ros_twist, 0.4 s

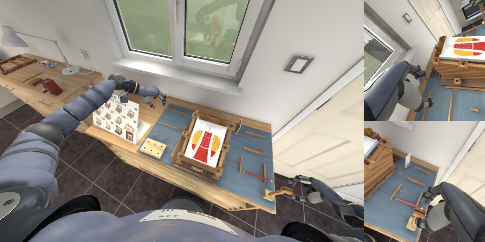R 256 -441 992, 9 33 -94, 96 -28 0, 37, tips 15 20 125, 23 73 125, 6 73 125, -10 40 66, -22 40 59. L 589 186 1087, 9 -25 -96, -32 91 -26, 40, tips 15 -19 125, 24 -74 126, 6 -75 125, -10 -40 66, -21 -39 59. Base. Head 6 52. Camera 124 8 1558, 61 6 -79, 11 -99 0

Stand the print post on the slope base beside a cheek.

right_twist: {linear: {x: 0.000, y: 0.002, z: -0.075}, angular: {x: 0.00, y: 0.00, z: 0.02}}
right_gripper: {position: 0.005}
right_thumb: {thumb_x: 0.002, thumb_y: 0.043, thumb_z: -0.012}
right_index: {index_x: -0.002, index_y: -0.026, index_z: -0.005}
right_middle: {middle_x: -0.002, middle_y: -0.024, middle_z: -0.007}
right_ring: {ring_x: 0.000, ring_y: 0.000, ring_z: -0.005}
right_little: {little_x: 0.002, little_y: 0.000, little_z: -0.003}
left_twist: {linear: {x: 0.000, y: 0.000, z: 0.000}, angular: {x: 0.00, y: 0.00, z: 0.00}}
left_gripper: {position: 0.040}
left_thumb: {thumb_x: 0.000, thumb_y: 0.000, thumb_z: 0.000}
left_index: {index_x: 0.000, index_y: 0.000, index_z: 0.000}
left_middle: {middle_x: 0.000, middle_y: 0.000, middle_z: 0.000}
left_ring: {ring_x: 0.000, ring_y: 0.000, ring_z: 0.000}
left_little: {little_x: 0.000, little_y: 0.000, little_z: 0.000}
cmd_vel: {linear: {x: 0.000, y: 0.000}, angular: {z: 0.000}}
head: {pan: 0.00, tilt: 0.00}
